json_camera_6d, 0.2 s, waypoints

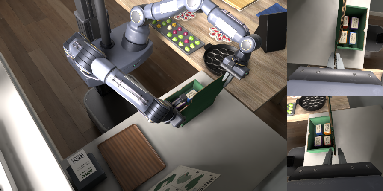R 160 88 1025, 50 15 85, 58 67 -46, 17. L 380 -57 1110, -24 69 68, -62 -65 44, 6. Base. Camera 1034, -1 -58 -82
{"right": {"position": [0.160, 0.088, 1.025], "rotation": [0.641, -0.726, -0.250, 0.580, 0.671, -0.461], "gripper": 0.017}, "left": {"position": [0.380, -0.057, 1.110], "rotation": [-0.747, 0.312, -0.587, -0.618, -0.650, 0.442], "gripper": 0.006}, "base": [0.000, 0.000, 0.000]}

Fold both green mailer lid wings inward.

{"right": {"position": [0.160, 0.087, 1.025], "rotation": [0.640, -0.727, -0.250, 0.581, 0.670, -0.462], "gripper": 0.000}, "left": {"position": [0.379, -0.057, 1.111], "rotation": [-0.748, 0.312, -0.586, -0.618, -0.649, 0.443], "gripper": 0.000}, "base": [0.000, 0.000, 0.000]}
